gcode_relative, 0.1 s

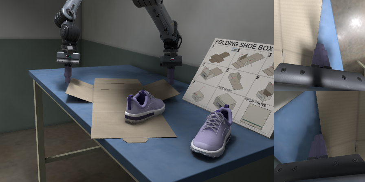R 269 44 50, 5 -16 -99, -99 -12 -3, 0. L -202 2 49, -3 -17 -99, -100 -4 4, 0. Base. Camera 30 -1165 328, 7 96 -26, 100 -5 5

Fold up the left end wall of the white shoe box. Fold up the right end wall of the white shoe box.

T1 G91 G1 X-10.4 Y-1.4 Z13.2 A1.9 B3.4 C-0.6 S0.0
T2 G91 G1 X10.7 Y0.2 Z12.7 A2.3 B-3.2 C0.3 S0.0
